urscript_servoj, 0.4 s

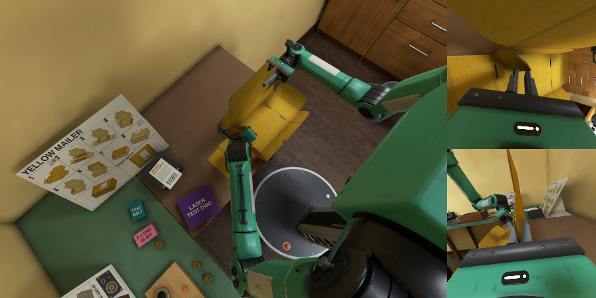R joints 11 14 -2 73 111 -94 -95, 528 -158 965, -2 99 13, 100 2 0, 3. L joints 5 21 -40 105 32 -53 30, 472 15 853, 36 -58 -73, -26 -81 52, 14. Torso joints 811. Base. Camera 267 288 1694, 24 -18 -95, -72 -70 -6
servoj([0.1924, 0.2394, -0.0272, 1.2797, 1.9409, -1.6438, -1.6640]) # right
rq_move(249) # right
servoj([0.0817, 0.3628, -0.6976, 1.8291, 0.5647, -0.9254, 0.5211]) # left
rq_move(223) # left
set_torso([0.811])
set_base([0.000, 0.000, 0.0000])

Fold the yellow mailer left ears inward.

servoj([0.1921, 0.2400, -0.0293, 1.2778, 1.9365, -1.6426, -1.6637]) # right
rq_move(255) # right
servoj([0.0850, 0.3645, -0.6980, 1.8298, 0.5747, -0.9286, 0.5186]) # left
set_base([0.000, 0.000, 0.0001])
